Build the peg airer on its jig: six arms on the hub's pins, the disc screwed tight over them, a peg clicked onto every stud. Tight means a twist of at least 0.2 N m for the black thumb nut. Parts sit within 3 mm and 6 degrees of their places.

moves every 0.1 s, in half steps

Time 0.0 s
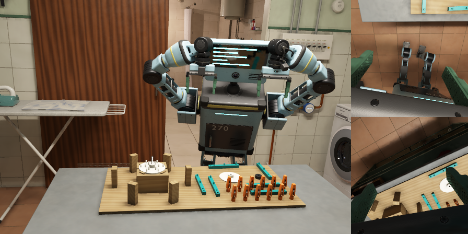C516 R531568594501600500599499486110e474550630 L611566583500600499401500514110e676549600

hold
R500496500 L500496500
R500488502e500490500 L500486502e501486504
R500476502e501476504 L500474502e501472508
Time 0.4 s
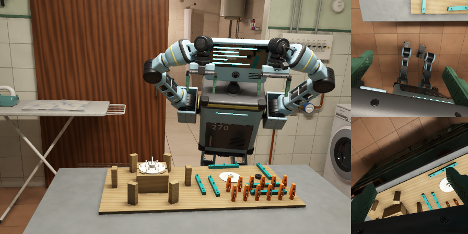C516 R531566594501600500599499486110e474549630 L611563583500600499401500514110e676548601

R500464502e503464506 L500464502498500500500e501462508
R500454502498500500500e505458505 L500456502e497458509
R500446502e507454507 L500446500e493454509
R500452500e507456507 L500452500e495456507
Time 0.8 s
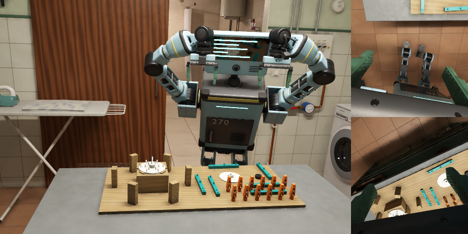C516 R531555594501600499599499486110e475540631 L611553583500600498401500514110e675538603

R500454500e505456507 L500456502e497458507
R500456500e505456507 L500456500e499456508
R500460502e503460506 L500460500e499458508
R500460502e503460506 L500460502498500500500e499460506
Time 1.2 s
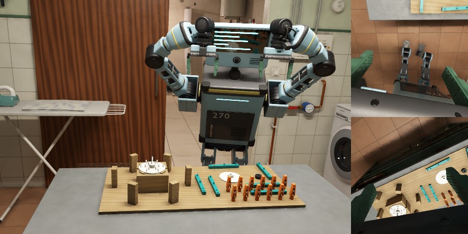C516 R531546595501600499599499486110e476530633 L611544583500600498401500514110e675529604

R500456500e503456508 L500456502e499458506
R500454500e503454508 L500454502e497456507
R500456502498500500500e503456508 L500456502e497456509
R500462502e503460506 L500462500e499458508
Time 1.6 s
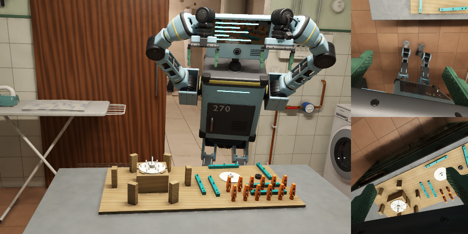C516 R531536595500600499599499486110e477520634 L611534584500600498401500514110e674519606

R500458502e503458508 L500460500e499460506
R500456500e505456509 L500456502e497456509
R500458500e505458509 L500458502e498456510
R500462500e505460507 L500462500e498460510
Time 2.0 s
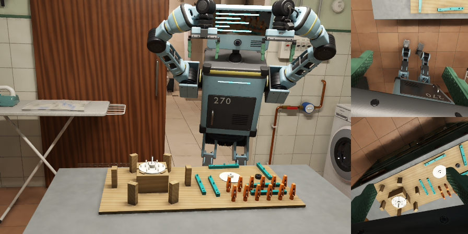C516 R531527595500600499599499486110e478511636 L611525584500600498401500514110e674510608

R500462498e507460509 L500462498e496460511
R501470496e507466507 L499470496e496464511
R499482494502500500500e505470509 L499484494502500500500e498468512
R499494494504500499500e503482506 L499496492e499482506
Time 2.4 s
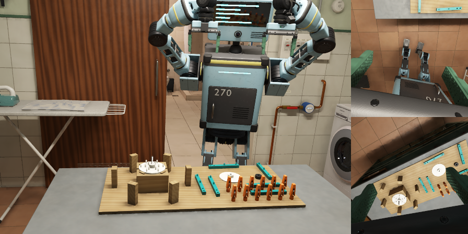C516 R531521594500600500599500486110e479504638 L611519583500600499401500513110e673502610

R499504494 L499504492502500500500
hold
hold
hold
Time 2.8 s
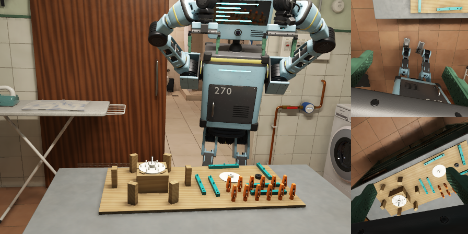C516 R531522593501600501599500486110e479503637 L611520582500600500401500514110e673502610

hold
B501500503
B504498512
B508496526
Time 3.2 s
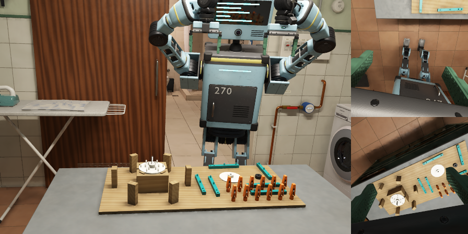C516 R533522592501600500599500488110e480503635 L613520582500600499401500511110e674502611

B513495539
B517493551
B520492560
B522492567
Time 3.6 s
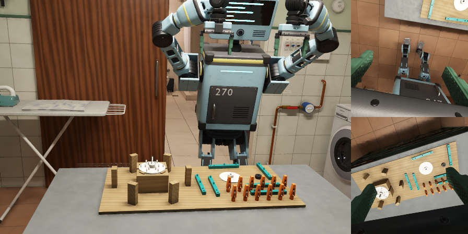C516 R545522577500600501600500504110e485503614 L625520580500600499400500495110e680502618

B524491572
B525491575
B525491575
B523491572
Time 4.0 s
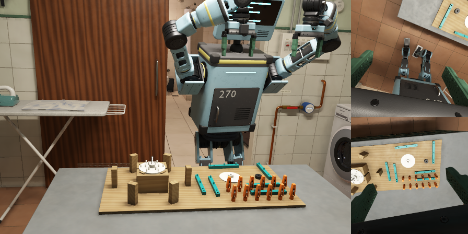C516 R566522560500600501596500527110e499503583 L643520581500600499404500473110e688502630

B522492567
B519493559
B516494549
B512495537
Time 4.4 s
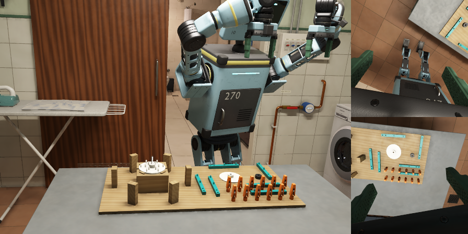C516 R584522550500600501590500543110e515503561 L657520585500600499410500457110e693502641

B508496525
B504498512
hold
hold
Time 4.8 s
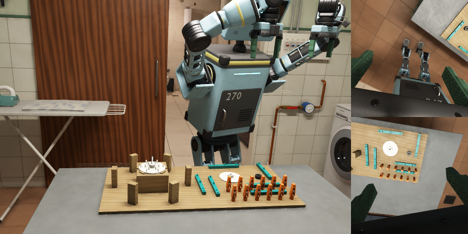C516 R587522549500600501589500545110e520503555 L659520586500600499411500454110e694502644

hold
hold
hold
E495502
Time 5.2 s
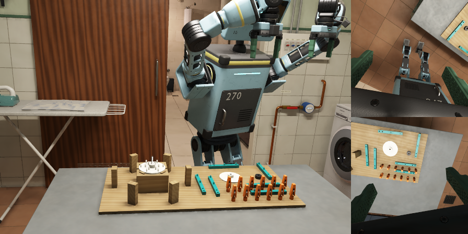C516 R587522549500600501589500545110e520503556 L659520586500600499411500454110e694502644

E474508
E443517
E410527
E387534
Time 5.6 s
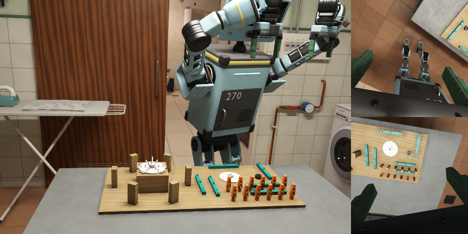C516 R587522549500600501589500545110e520503556 L659520586501600499411500454110e694502644

E381536
E393533
E422524
hold
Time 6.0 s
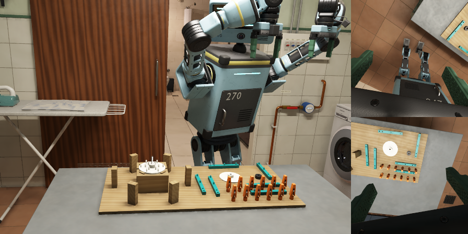C516 R587522549500600501589500545110e520503556 L659520586501600499411500454110e694502644

hold
hold
hold
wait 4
R499504498500502500500
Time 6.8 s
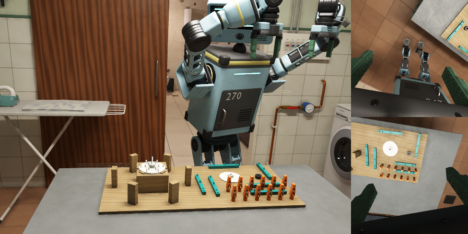C516 R587522549500600501589500545110e520503556 L659520586501600499411500454110e694502644

R496510495500508500500
R492520492500516500500
R487528491500522500500e484520488
R484534488502526499500e481530482
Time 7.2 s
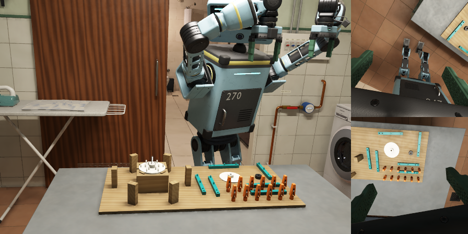C516 R586526548500600500593500536110e517505554 L659520586500600499411500454110e694502644

R482542486502532499500e479530483
R479548485500538500500e472532483
R475554486501542502500e469538484
R472560487502546501500e465544485 Le499500498
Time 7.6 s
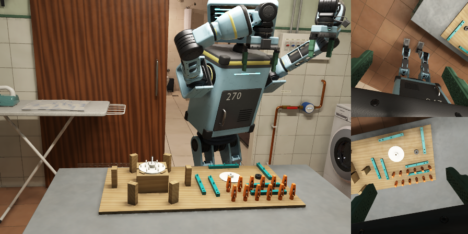C516 R581536545500600501600500509110e511513551 L659520586500600499411500454110e694502644

R468564490502550499500e459548486
R467564493500552500500e456544491
R464576496501554502500e459556488
R462572498500556500500e455554494
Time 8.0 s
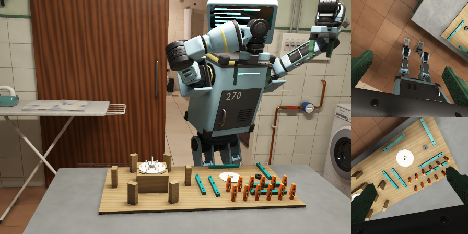C516 R574551543500600502595501470110e502524548 L659520586500600500411500454110e694503644

R461566502498558501500e451548501
R461572509500558500500e453552503
R462564513500556500500e455542508
R462564513500554500500e455544510
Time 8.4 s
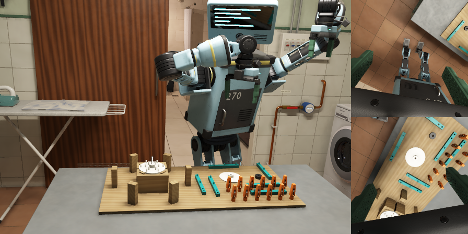C516 R565566545500600502574501433110e492534549 L659520586500600499411500454110e694502644

R463558516500552500500e456538514
R464554520500550500500e459534516
R466548520498546501500e463530516
R470542521500540500500e467524517
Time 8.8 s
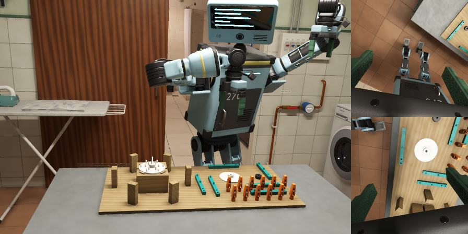C516 R557578549500600500544500410110e483542552 L659520586500600499411500454110e694503644

R474536520500536500500e469522517
R476532519501532502500
R481526515500526500500
R487516512500520500500
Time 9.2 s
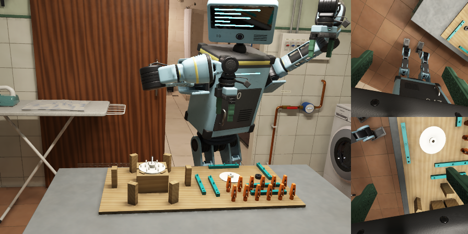C516 R552585553500600500521500402110e477546555 L659520586500600499411500454110e694503644

R490512509500512500500
R495508505500506500500
hold
hold
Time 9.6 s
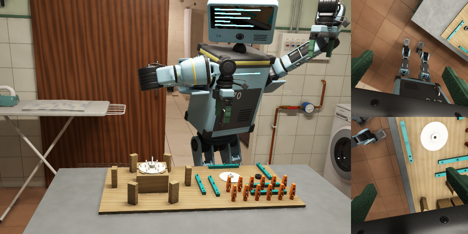C516 R551587554500600500514500401110e475547557 L659520586501600499411500454110e694502644

R499502498500500500460
R500516500500500500460
R500536500500500500460
R500558500500500500460
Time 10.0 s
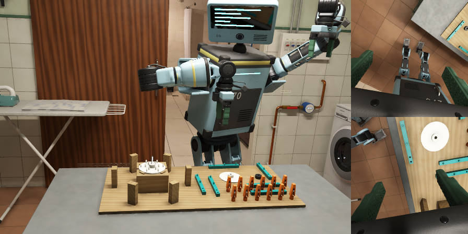C516 R551591554500600500514500401074e475548557 L659520586501600499411500454110e694502644

R500576500500500500460
R501592502500500500460
R502596501500500500462
R502598501
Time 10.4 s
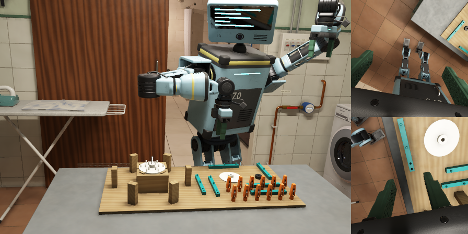C516 R551610554500600500514500401037e474555557 L659520586501600499411500454110e694503644

R501598502
R501590502
R502574499
R502554499
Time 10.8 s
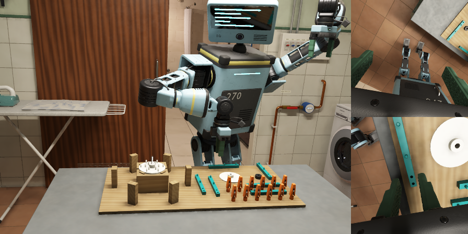C516 R551629555500600500514500401028e476562557 L659520586501600499411500454110e694502644

R500536500
R501516502
hold
hold
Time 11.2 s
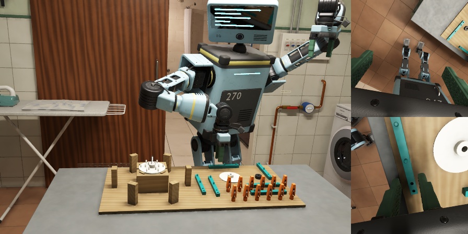C516 R551634555500600500514500401028e476564557 L659520586501600499411500454110e694502644

hold
R498512499e502496499
R497524497
R498530499
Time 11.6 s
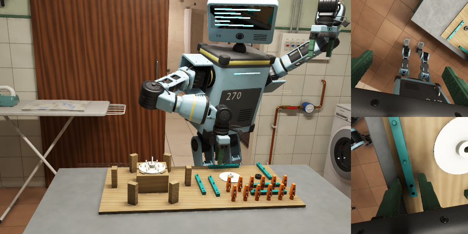C516 R551637554500600500514500401028e476564557 L659520586501600499411500454110e694502644

R498532501
R500526500
R502518499
R500512500
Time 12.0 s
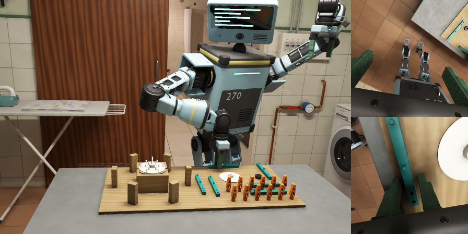C516 R551642555500600500514500401028e477566557 L659520586501600499411500454110e694502644

R500508500
hold
R500500500
R500498500500500500472
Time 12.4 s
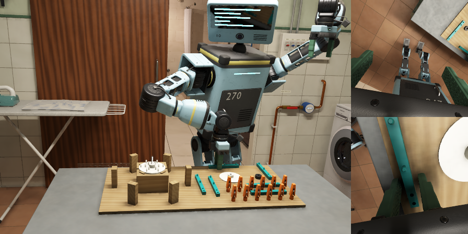C516 R551643555500600500514500401027e477567557 L659520586501600499411500454110e694502644

hold
R500500500
hold
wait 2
R498486499500502500500
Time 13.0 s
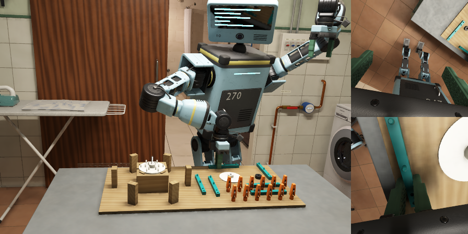C516 R551643555500600500514500401013e477567557 L659520586501600499411500454110e694502644

R495470495500504500500
R481462482500510500500
R467462470500516500500
R450462456500524500500
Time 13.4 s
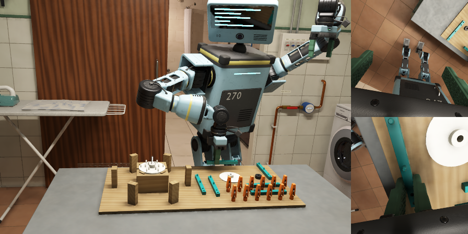C516 R547636551500600500507500400013e473563560 L659520586500600499411500454110e694502644

R435460443500532500500
R426460435500538500500
R426462433500538500500
R425464431500538500500
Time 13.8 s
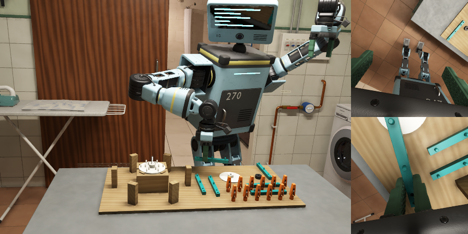C516 R532627538500600500481500402013e463557568 L659520586501600499411500454110e694502644

R423464432500540500500
R423468432500540500500
R425472431501538502500
R426478433501538502500
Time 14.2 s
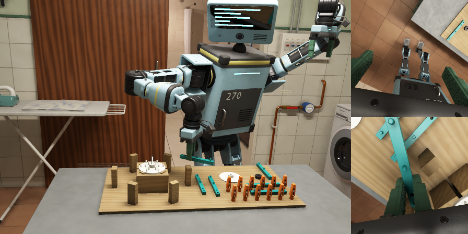C516 R515620523500600501453501412013e459554573 L659520586501600499411500454110e694502644

R425482431498538501500
R426488433498538501500
R428492435500536500500
R436500441500534500500
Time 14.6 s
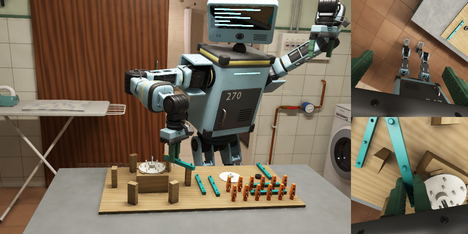C516 R499617508500600501430501429013e459554573 L659520586501600499411500454110e694502644

R444504449499528502500
R461506463499520502500
R477506477500512500500
R489504491
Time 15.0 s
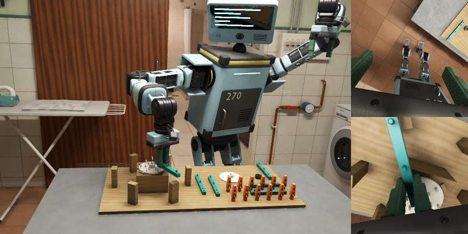C516 R489618500500600501419501441013e461555571 L659520586501600499411500454110e694502644

R498502499498502501500
hold
hold
R498504499
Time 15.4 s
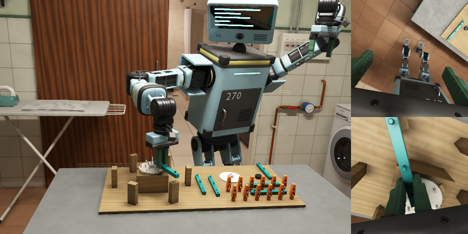C516 R489618500500600500419500442013e461555571 L659520586501600499411500454110e694502644

R497510497
R499512498
R500512500
R500512500
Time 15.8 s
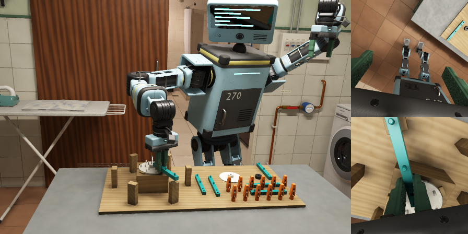C516 R489621500500600500419500442013e461556571 L659520586501600499411500454110e694502644

R500514500
R500512500
R502508499
R502504499
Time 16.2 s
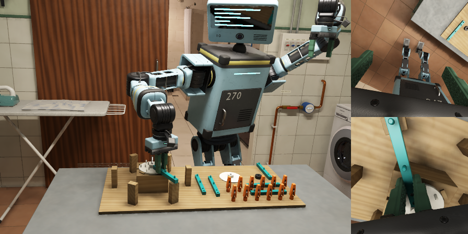C516 R489623500500600500419500442013e461556570 L659520586501600499411500454110e694502644

hold
hold
R500500500500500500515
hold
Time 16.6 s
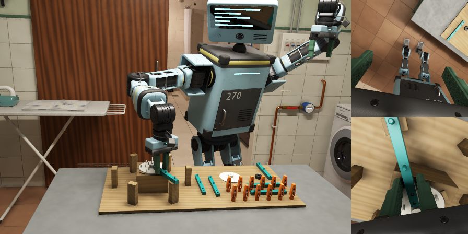C516 R489623500500600500419500442028e461556570 L659520586501600499411500454110e694502644

hold
hold
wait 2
R500486500
R500470500
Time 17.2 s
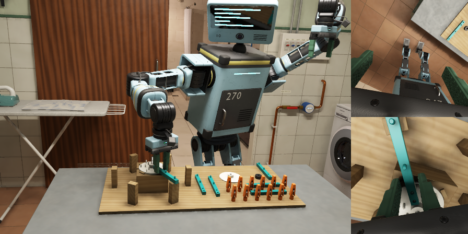C516 R489620500500600500419500442028e461556571 L659520586501600499411500454110e694502644

R508464500500502500500
R519466503500506500500
R538476504500512500500
R557486505500516500500
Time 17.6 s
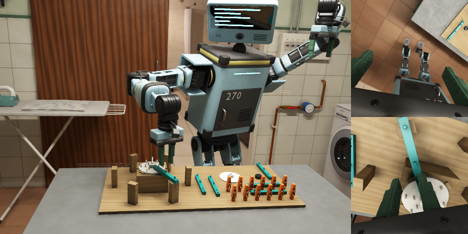C516 R495615500500600500415500447028e461555570 L659520586501600499411500454110e694502644

R579500509502522499500
R594512509502528499500
R603526511500530500500
R605534511500530500500
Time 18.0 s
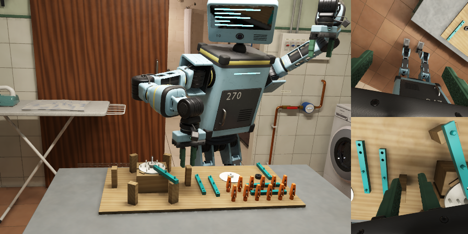C516 R515619502500600500406500466028e467558564 L659520586501600499411500454110e694502644

R605542511500530500500
R600546510500528500500e551518461
R583546508500524500500
R566544507500520500500
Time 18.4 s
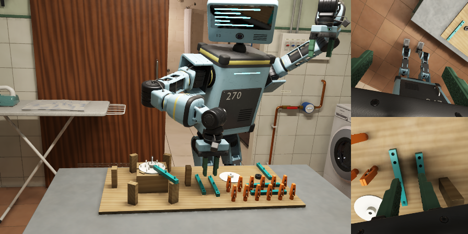C516 R535628504499600500401499485028e478562555 L659520586501600499411500454110e694502644

R543540507500514500500
R528528503499508498500
R511516501
hold
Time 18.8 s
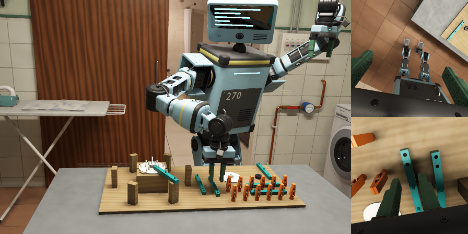C516 R541634505500600501400500490028e483565553 L659520586501600499411500454110e694502644

R500500500
hold
R500502500
R500512500
R500524500
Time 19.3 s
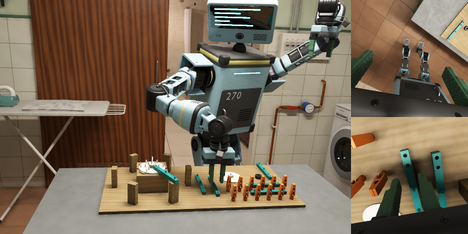C516 R541636505500600500401500490028e483566553 L659520586501600499411500454110e694502644

R498530501
R498532501
R500526500
R500520500
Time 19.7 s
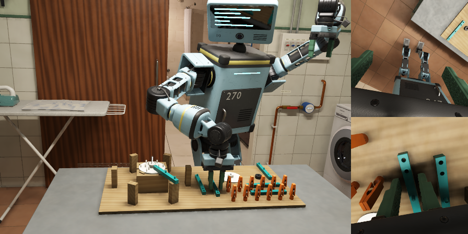C516 R540642505500600501401500490028e484568553 L659520586501600499411500454110e694502644

R502512499
R502506499
R500502500
hold
